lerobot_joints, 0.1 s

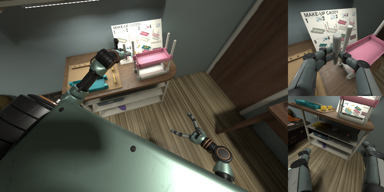R joints -24 12 108 81 -57 -9, 386 -99 36, 46 82 -35, 89 -40 23, 126, tips 0 -75 146, 12 74 147, -12 74 147. L joints 3 40 120 12 -61 123, 600 399 244, 87 17 -46, 19 -98 0, 10, tips 0 13 145, 12 -13 146, -12 -14 146. Torso joints 711. Base. Camera 113 30 677, 47 22 -86, 43 -90 0
{"right_j1.pos": -24.2, "right_j2.pos": 12.3, "right_j3.pos": 108.1, "right_j4.pos": 81.3, "right_j5.pos": -56.9, "right_j6.pos": -8.7, "right_grip.pos": 100, "right_thumb_x.pos": 0.0, "right_thumb_y.pos": -74.9, "right_thumb_z.pos": 145.6, "right_index_x.pos": 11.5, "right_index_y.pos": 73.6, "right_index_z.pos": 146.7, "right_middle_x.pos": -11.5, "right_middle_y.pos": 73.6, "right_middle_z.pos": 146.7, "left_j1.pos": 2.6, "left_j2.pos": 40.0, "left_j3.pos": 120.2, "left_j4.pos": 12.3, "left_j5.pos": -60.6, "left_j6.pos": 123.4, "left_grip.pos": 8, "left_thumb_x.pos": 0.0, "left_thumb_y.pos": 13.4, "left_thumb_z.pos": 145.1, "left_index_x.pos": 11.5, "left_index_y.pos": -12.7, "left_index_z.pos": 146.4, "left_middle_x.pos": -11.5, "left_middle_y.pos": -13.8, "left_middle_z.pos": 146.0, "t1.pos": 711.4, "forward.pos": 0.0, "left.pos": 0.0, "turn_left.pos": 0.0}

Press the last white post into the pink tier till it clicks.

{"right_j1.pos": -24.2, "right_j2.pos": 12.4, "right_j3.pos": 108.1, "right_j4.pos": 81.3, "right_j5.pos": -56.9, "right_j6.pos": -8.7, "right_grip.pos": 100, "right_thumb_x.pos": 0.0, "right_thumb_y.pos": -74.9, "right_thumb_z.pos": 145.6, "right_index_x.pos": 11.5, "right_index_y.pos": 73.6, "right_index_z.pos": 146.8, "right_middle_x.pos": -11.5, "right_middle_y.pos": 73.6, "right_middle_z.pos": 146.8, "left_j1.pos": 5.8, "left_j2.pos": 33.9, "left_j3.pos": 123.3, "left_j4.pos": 16.1, "left_j5.pos": -64.3, "left_j6.pos": 113.6, "left_grip.pos": 0, "left_thumb_x.pos": 0.0, "left_thumb_y.pos": 1.2, "left_thumb_z.pos": 139.9, "left_index_x.pos": 11.5, "left_index_y.pos": -3.3, "left_index_z.pos": 142.9, "left_middle_x.pos": -11.5, "left_middle_y.pos": -6.1, "left_middle_z.pos": 142.9, "t1.pos": 711.4, "forward.pos": 0.1, "left.pos": 0.1, "turn_left.pos": 0.0}
